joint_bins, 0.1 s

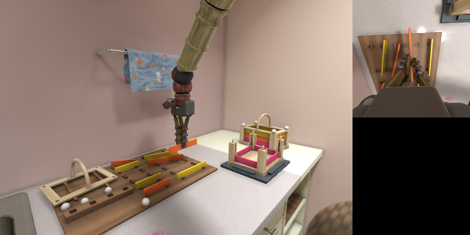R joints 14 31 27 73 0 49 70, 689 -156 107, 1 0 -100, -99 -10 -1, 5. Torso joints 329. Base. Camera 115 313 351, 78 -60 -18, -61 -79 -1

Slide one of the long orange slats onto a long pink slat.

134 124 128 131 128 130 122 0 128 128 128 128
